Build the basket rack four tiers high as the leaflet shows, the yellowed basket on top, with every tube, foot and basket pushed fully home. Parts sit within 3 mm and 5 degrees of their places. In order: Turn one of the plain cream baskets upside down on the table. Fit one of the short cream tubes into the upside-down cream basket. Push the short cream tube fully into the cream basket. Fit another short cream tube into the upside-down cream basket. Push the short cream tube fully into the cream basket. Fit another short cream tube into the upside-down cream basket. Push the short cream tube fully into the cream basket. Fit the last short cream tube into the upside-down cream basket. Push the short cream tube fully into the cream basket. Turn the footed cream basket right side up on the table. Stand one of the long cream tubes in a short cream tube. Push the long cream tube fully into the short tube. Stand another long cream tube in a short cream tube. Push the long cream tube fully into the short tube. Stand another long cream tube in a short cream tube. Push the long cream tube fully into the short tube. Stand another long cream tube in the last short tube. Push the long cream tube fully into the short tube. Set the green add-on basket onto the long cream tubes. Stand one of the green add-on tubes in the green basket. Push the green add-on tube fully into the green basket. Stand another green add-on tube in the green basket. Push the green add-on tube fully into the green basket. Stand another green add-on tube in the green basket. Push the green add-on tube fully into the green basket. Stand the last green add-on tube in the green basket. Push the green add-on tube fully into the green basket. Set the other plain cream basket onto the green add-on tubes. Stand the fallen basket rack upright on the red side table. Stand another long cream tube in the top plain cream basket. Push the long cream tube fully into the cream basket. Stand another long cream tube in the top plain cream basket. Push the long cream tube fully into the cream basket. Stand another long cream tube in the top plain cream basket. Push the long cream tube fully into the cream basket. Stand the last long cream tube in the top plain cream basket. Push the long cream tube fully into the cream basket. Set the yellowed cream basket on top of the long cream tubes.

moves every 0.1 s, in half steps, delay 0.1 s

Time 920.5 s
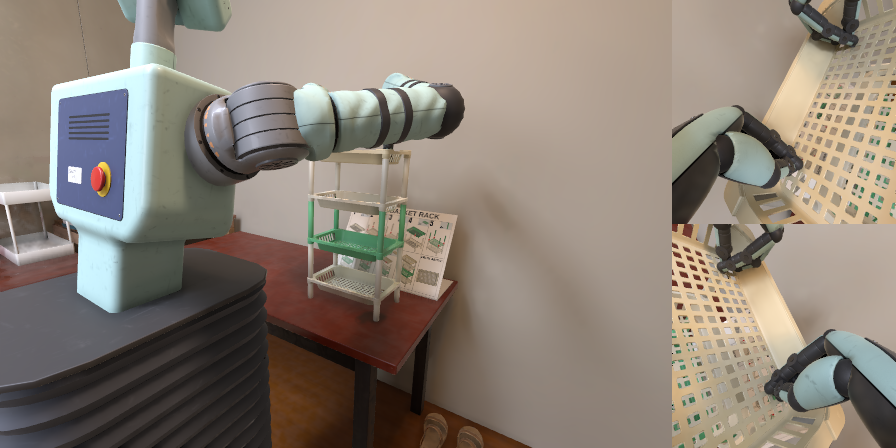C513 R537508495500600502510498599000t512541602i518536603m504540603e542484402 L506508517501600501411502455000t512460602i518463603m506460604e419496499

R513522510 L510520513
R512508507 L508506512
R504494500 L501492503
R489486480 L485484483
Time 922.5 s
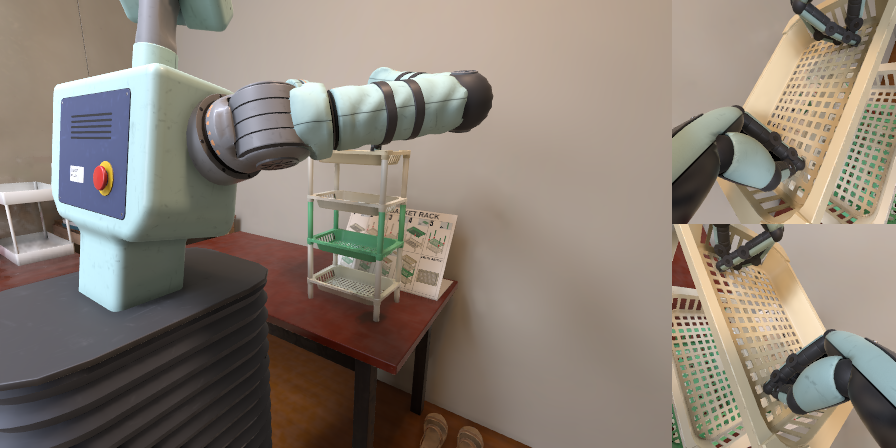C513 R526508479500600502510498599000t514540602i520536603m507540604e547481388 L495508502501600501411501454000t514460601i520464603m506461604e409499504

R514542519i497492496m497489494 L512540518i497508496m497510494
R509542519i499491495 L507538520i499509495
R502540516i498491495m498489494 L498538521t506477488i500509495m498511494
R498540510t505523488 L495538513e486528503
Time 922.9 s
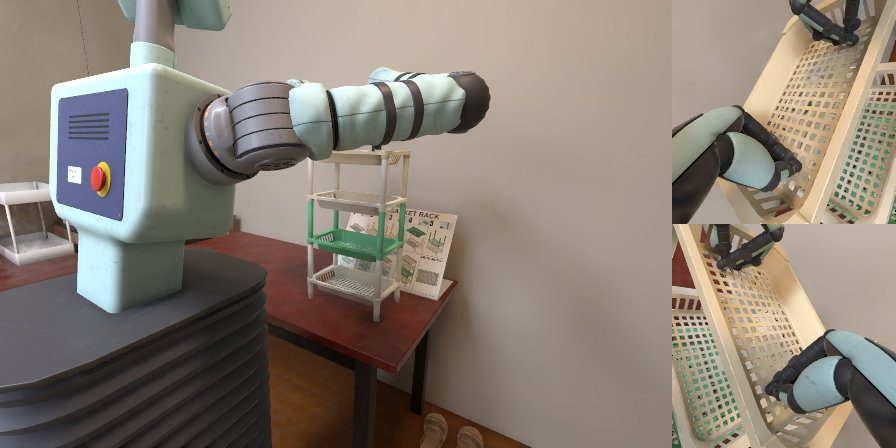C513 R526508480501600502510498599000t511540602i517536603m505539603e546481389 L495508502501600501411501455000t511461602i517464603m505461603e410499504

R497540503 L494538504
R500540496i497493496 L499538497i497507496m498511494
R508540492 L508538492
R517540496t504521488 L515538495
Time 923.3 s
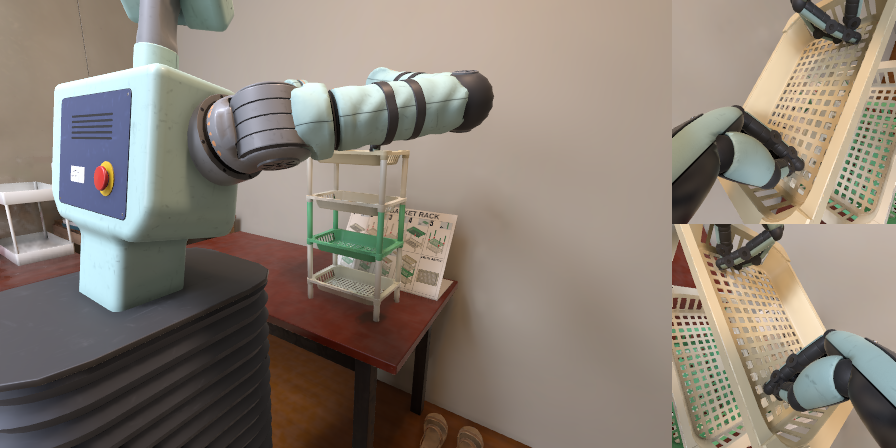C513 R525508478501600502510498599000t512542602i519536603m505540603e547481388 L493508501501600501411502454000t512459602i519465603m505460603e409500504

R523540501 L522538500i497506497
R525540508 L524538505
R526540515 L524538514
R520540519 L518538520i498507496
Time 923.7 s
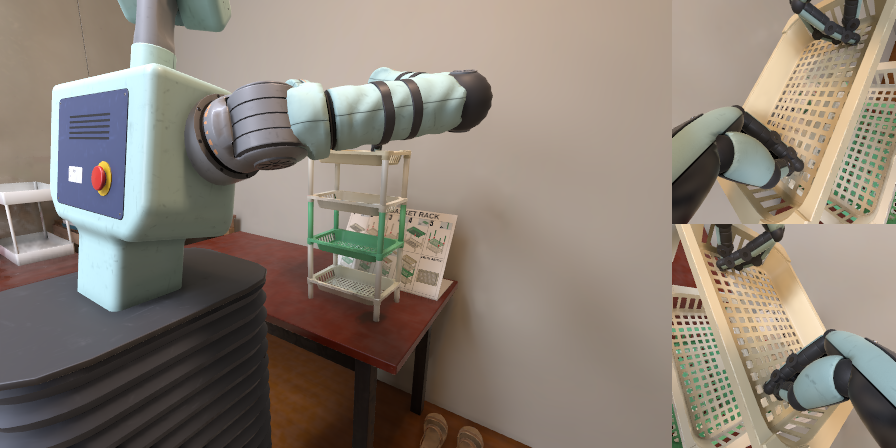C513 R526508479501600502510498600000t512542602i519536603m505540604e547481387 L495508501501600501411501454000t512459602i518465603m505460603e411499503

R512540522 L510538524
R505540519 L502538522i498508496
R498540514 L495538517
R496540509 L494536510
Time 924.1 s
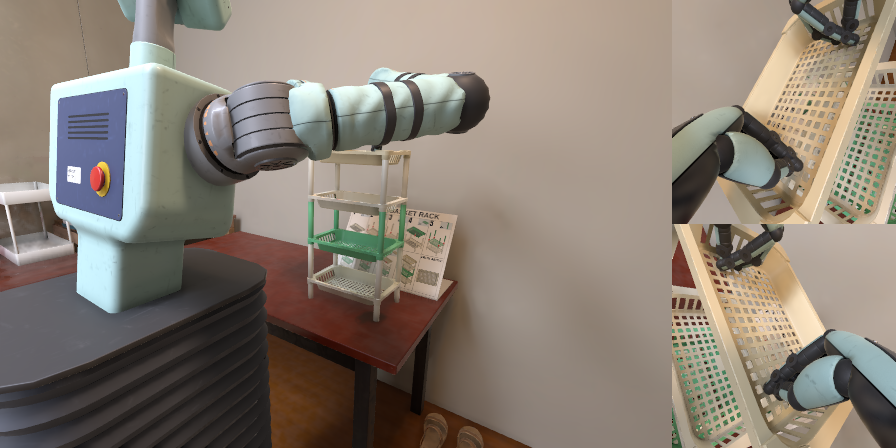C513 R526508480501600502510498599000t512542602i519536603m505540603e546481389 L495508502501600501411501455000t512459602i518464603m505460603e410500503

R495540502 L494536504
R501540498 L500536500
R510540498 L507536499
R514538503 L511536505
